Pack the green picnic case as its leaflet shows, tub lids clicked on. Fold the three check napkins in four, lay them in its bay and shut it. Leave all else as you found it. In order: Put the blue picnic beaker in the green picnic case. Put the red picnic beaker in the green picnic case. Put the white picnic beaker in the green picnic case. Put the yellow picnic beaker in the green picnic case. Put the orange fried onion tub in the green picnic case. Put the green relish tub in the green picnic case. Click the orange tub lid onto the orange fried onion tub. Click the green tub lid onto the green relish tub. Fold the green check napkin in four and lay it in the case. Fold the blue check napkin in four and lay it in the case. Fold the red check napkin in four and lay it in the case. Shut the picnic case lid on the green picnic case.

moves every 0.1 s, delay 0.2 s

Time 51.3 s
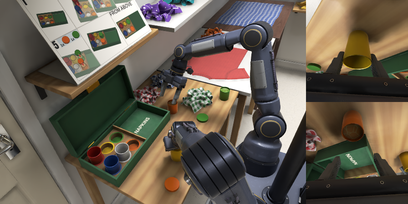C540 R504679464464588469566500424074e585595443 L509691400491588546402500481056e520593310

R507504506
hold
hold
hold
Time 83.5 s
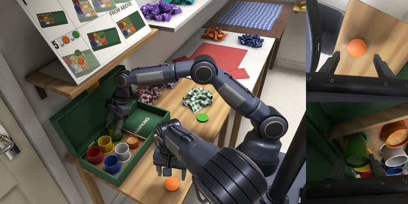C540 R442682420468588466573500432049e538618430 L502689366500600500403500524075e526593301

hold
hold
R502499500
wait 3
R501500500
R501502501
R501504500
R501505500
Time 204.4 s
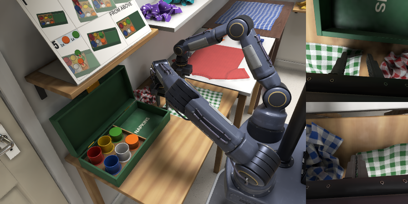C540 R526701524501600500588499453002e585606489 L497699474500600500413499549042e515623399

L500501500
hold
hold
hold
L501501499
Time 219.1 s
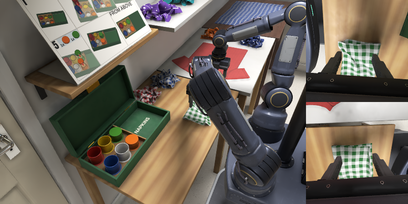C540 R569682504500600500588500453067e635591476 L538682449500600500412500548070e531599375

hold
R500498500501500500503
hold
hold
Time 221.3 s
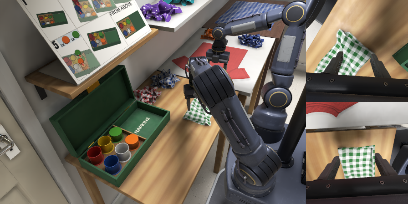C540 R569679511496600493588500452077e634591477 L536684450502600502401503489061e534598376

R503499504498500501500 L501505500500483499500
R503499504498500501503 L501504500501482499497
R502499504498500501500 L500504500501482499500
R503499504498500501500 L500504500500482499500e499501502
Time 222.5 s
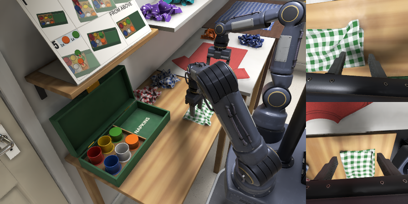C540 R572679517491598484588500452087e631591478 L536691451503600504436505423050e537597379

R504499506492500505500 L501514500500493500500
R505498507491500506500 L501517500
R504498506492500506500 L500515499
R503498504494500504500 L500510499
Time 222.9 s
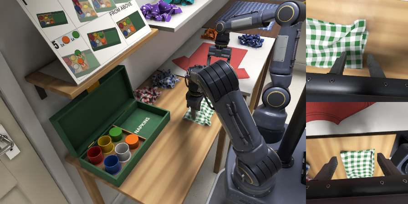C540 R573678519487596476588500452090e629592480 L536695452503600505452506413046e537597381

R502499501496500502500 L500505499
hold
L500500498
hold
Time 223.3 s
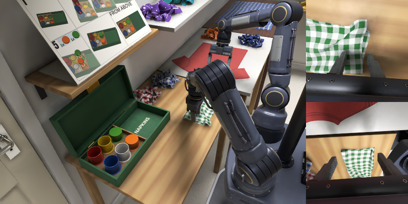C540 R574678522482593467588500452090e626593482 L536700452503600505452506413046e536598383

R500499499 L501500498
L503503497501499499500
L505505495
L504504495
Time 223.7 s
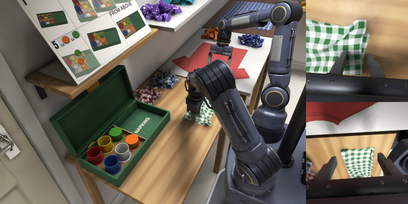C540 R574678522482593467588500452090e626593482 L536700452503600505452506413046e536598383

hold
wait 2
L500500500
L500502500
L500503500
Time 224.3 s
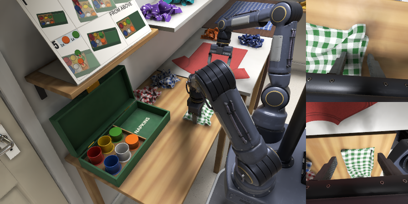C540 R574678522482593467588500452090e626593482 L538702450504600506452507412046e536598383

L501503499
L501503499501500501500
L500503499
L500499499500500500500
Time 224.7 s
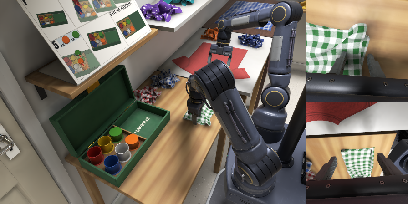C540 R574678522482593467588500452090e626593482 L537703451504600506452507412046e536598384

hold
hold
hold
hold
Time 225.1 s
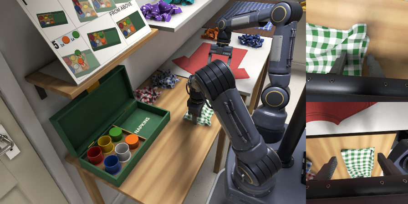C540 R574678522482593467588500452090e626593482 L537703451503600506452507412046e536598384

hold
L500500499
L500501499
L500502499
L501503499
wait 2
L501503499501500500495
hold
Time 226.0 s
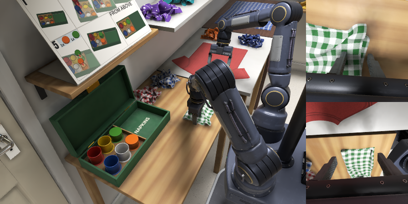C540 R574678522482593467588500452090e626593482 L537703451503600506452507412046e536598384

L501502500501500499491
hold
L502502502502500499489
L503502503503500499500
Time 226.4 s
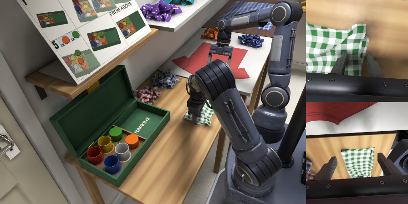C540 R574678522482593467588500452090e626593482 L537703450503600506452506412037e536598384

L503502502503500499493
L503502503
L502501502502500499495
L503502503502500498500
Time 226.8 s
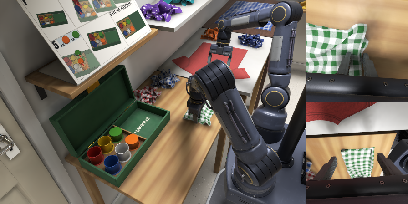C540 R574678522482593467588500452090e626593482 L538703451503600507452508412026e536598384

L502502502502500498495
L502502501502500499500
L502502501502500499495
hold
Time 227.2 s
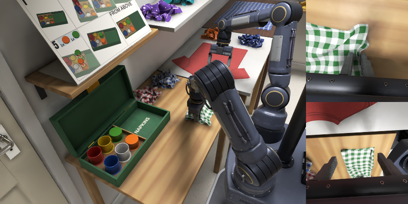C540 R574678522482593467588500452090e626593482 L538703451505600509452510413017e536599383

L501501501502500499496
L502502501
L501502501501500500495
hold
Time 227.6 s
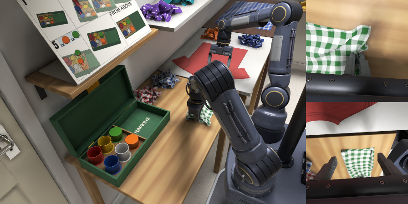C540 R574678522482593467588500452090e626593482 L538703452505599511452512413008e535599383

hold
hold
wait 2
L501497499499500500500
L501494500497500501500
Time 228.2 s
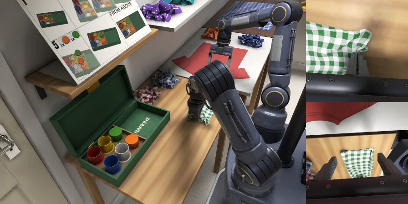C540 R574678522482593467588500452090e626593482 L539703453505599511452513413002e535599383

L502490501496500502500
L502486502495500502500
L503482502495500503500
L503483503495500503500
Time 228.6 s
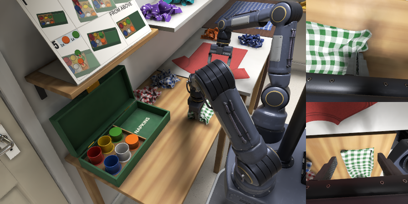C540 R574678522482593467588500452090e626593482 L539701453504600508452509413002e537598384

L502486502496500502500
L501491501497500501500
L501495500
hold
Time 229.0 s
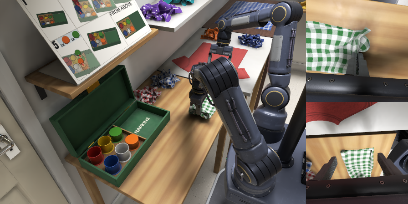C540 R574678522482593467588500452090e626593482 L540695455501600501452501412002e539597386

hold
hold
R501499500 L502496502
R502499502 L505492506
R504499504499500501500 L508487511
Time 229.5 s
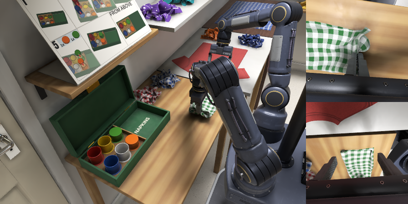C540 R574678522482593467588500452090e626593482 L540693455501600500452500412002e540597386

R504498505 L509485514500500501500
R504498505499500501500 L510484516
R504498505499500501500 L511485517
R504498505498500501500 L511487518501500500500
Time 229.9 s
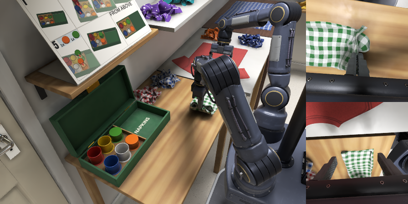C540 R576678524481592466588500452090e625593483 L543687461500600500452500412002e542598390

R504498505 L511490519
R504498504499500501500 L512493520
R504498504 L513496519
R503498504499500501500 L513496520
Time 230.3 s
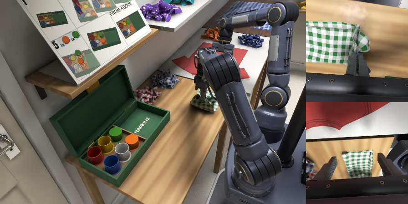C540 R577677527480591464588500452090e624593484 L547683469500600500452500412002e543599394

R503498504 L512497520
R503499503499500500500 L512498519
R503499503 L510498516
R502498502 L508498511
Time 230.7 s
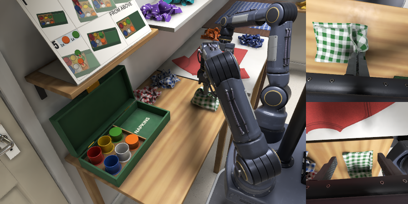C540 R578677529479590462588500452090e623594486 L552682479500600500452500412002e546602403

R502498501500500501500 L505499508
L503499504
hold
hold
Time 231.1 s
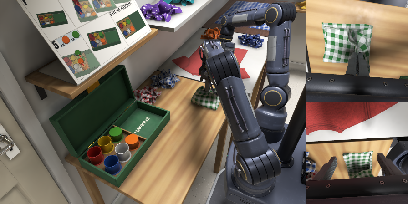C540 R579677530479590462588500452090e622594486 L554682483500600500452500412002e548604406

hold
hold
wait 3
L502501502
L505504506
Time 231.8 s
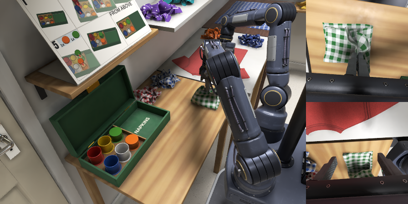C540 R579677530479590462588500452090e622594486 L555682483500600500452500412002e548604407

R500499499 L507506511
L509508513
L509508514
L510509515
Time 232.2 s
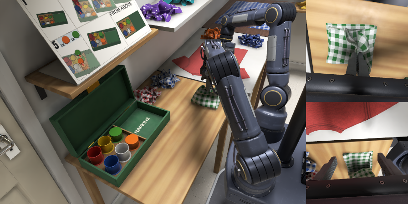C540 R579677530479590462588500452090e622594486 L557684487500600500452500412002e549606411

L509509514
L509510514
L508511513
L508513512
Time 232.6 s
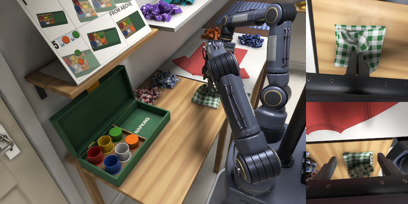C540 R579677530479590462588500452090e622594486 L560688493500600500452500412002e551610416

L507515510
L506515509
L505514507
L505513506
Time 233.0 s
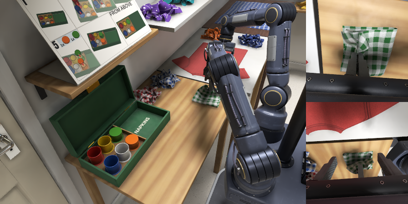C540 R579677530479590462588500452090e622594486 L563694498500600500452500412002e553615422

L504510504
L503507503
hold
hold
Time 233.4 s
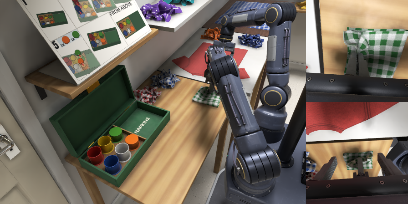C540 R579677530479590462588500452090e622594486 L564699501500600500452500412002e555619426

hold
hold
L500499499500501500524
hold
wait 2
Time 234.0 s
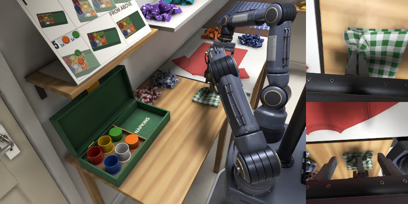C540 R579677530479590462588500452090e622594486 L565699501500600500452500412002e555619426

hold
hold
hold
hold
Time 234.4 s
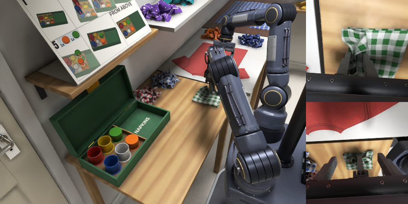C540 R579677530479590462588500452090e622594486 L564699501500600500451500413026e555619426

L503500503
L506500507
L509501513
L510499515
L509493513
L505485507500500500503
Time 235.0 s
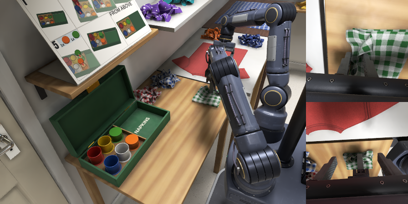C540 R579677530479590462588500452090e622594486 L566700505500600500451500413026e557622429

L499481498
L494483490500499500507
L492484486e489487488
L491486484500500500504
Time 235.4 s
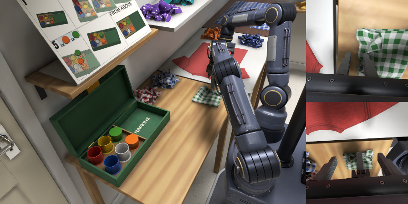C540 R579677530479590462588500452090e622594486 L568695508500600500451500413026e559624431

L490487484
L490486484500500500504
L490486484
L491487484500500500503
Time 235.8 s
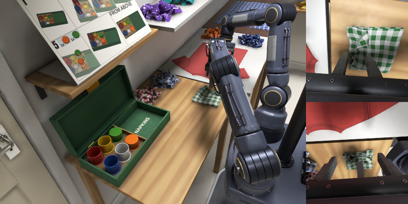C540 R579677530479590462588500452090e622594486 L565689502500600500452500412037e555618425

L492488485
L493489487
L494491490
L496494493
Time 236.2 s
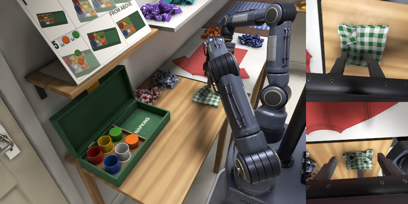C540 R579677530479590462588500452090e622594486 L561684496500600500452500412044e552612419

L498497495
hold
hold
L500499499500499500500
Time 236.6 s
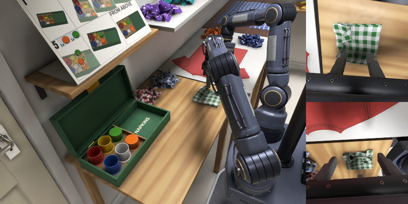C540 R579677530479590462588500452090e622594486 L559682493500600500452500412044e551610416

hold
hold
R496501492501500499496 L497500494
R491503485502500498490 L494500488
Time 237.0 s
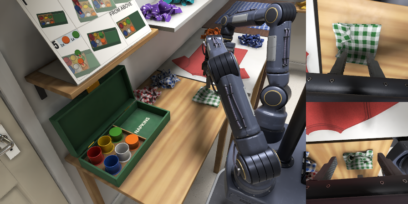C540 R579677530479590462588500452090e622594486 L559682493500600500453500412044e551610416

R486506478504500498500 L490499482
R483508474505500497489 L487499477
R482508471505500497500 L486500475
R481508471505500497494 L486500475
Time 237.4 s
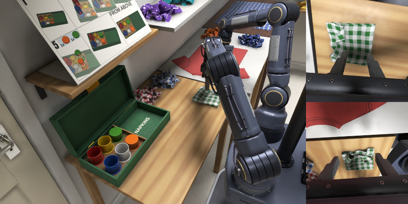C540 R575679523481592465588500452074e624593484 L556682488500600500453500412044e549607412

R481508471505500497500 L486500476
R481508471505500497494 L486499475
R482509471505500497500 L486500475
R483510472505500497500 L486500475
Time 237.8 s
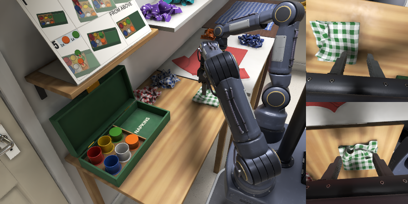C540 R567683512485595472588500452062e627592480 L551682478500600500453500412044e546603404

R483514473505500497500 L486501475
R484516474505500497500 L486501475
R487518477505500498500 L487502477
R490517482504500498497 L489502480
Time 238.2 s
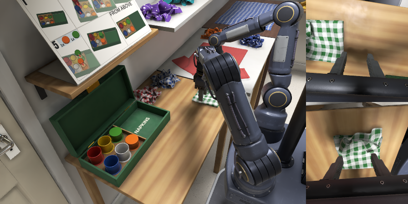C540 R560689499490597480588499452062e625591479 L545683466500600500453500412044e543598392

R493513487502500499497 L492501484
R495509490501500499500 L494501489
R497504494501500500497 L497500494
hold
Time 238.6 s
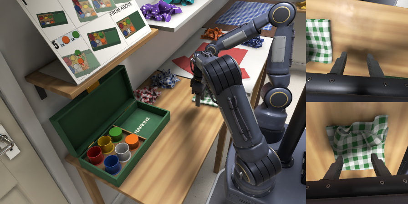C540 R557695493492598484588500452062e622592479 L541684460500600500453500412044e542597387

hold
hold
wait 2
R502504501
R503509503500500500504
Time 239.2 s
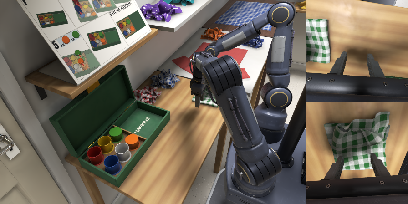C540 R556696492492598484588500452059e621592479 L541684459500600500453500412044e542596386

R506511508
R508510512500500500509
R510506516
R511503518501500500514
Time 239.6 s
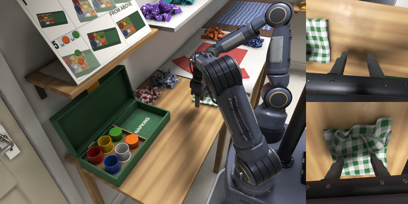C540 R558699495492598484588500452059e619592480 L541684459500600500453500412044e542596386

R512500518
R513500519500500500503
R512500519
R512500519500500500504
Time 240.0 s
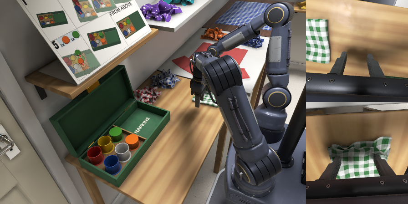C540 R562701503492598485588500452076e619593482 L541684459500600500453500412044e542596386

R512498518
R512496518
R511492516
R509487513
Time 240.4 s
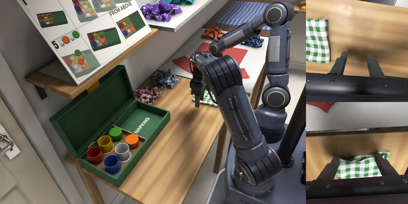C540 R566701511492598484588500452080e620593483 L541684459500600500453500412044e542596386

R507482511500500501500
R507480510498500501500
R506480507496500502500
R505479506495500503500
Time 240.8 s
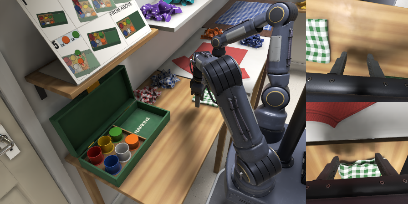C540 R570694517491598483588500452080e623593483 L541684459500600500453500412044e542596386

R505478506495501504500
R505479506495501503500
R505481505495500503500
R504483504495500503500
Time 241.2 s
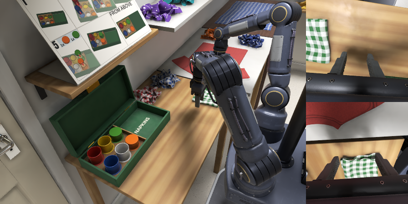C540 R572686520487596477587500451080e625593482 L541684459500600500453500412044e542596386

R503487503
R502491501498500501500
R502495500
hold
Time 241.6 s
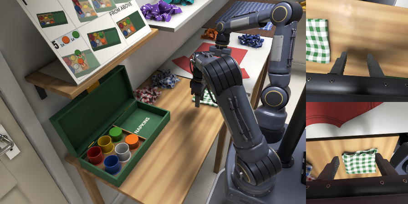C540 R573680522484594471587500451080e626593483 L541684459500600500453500412044e542596386

R500499499
hold
L501500499
L503502504
L506504510501500500500
L510507516502501499500
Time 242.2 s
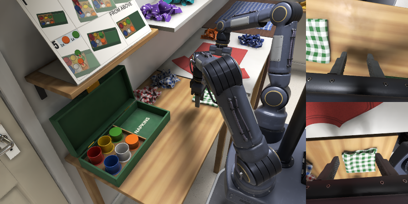C540 R573680522484594470587500451080e626593483 L541684459500600500453500412044e542596386

L512509519502501499500
L513509521502500499500
L513509522502500499500
L514509522503500499500e499510519
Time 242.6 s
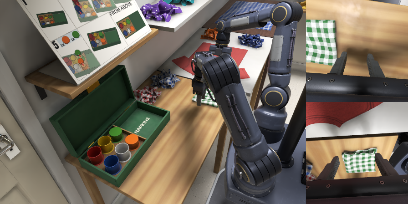C540 R573680523484594470587500451080e626593483 L545687467501600502452502412044e542599394

L514510522503500499500
L512512520502500499500
L510516517502500499500
L507519511
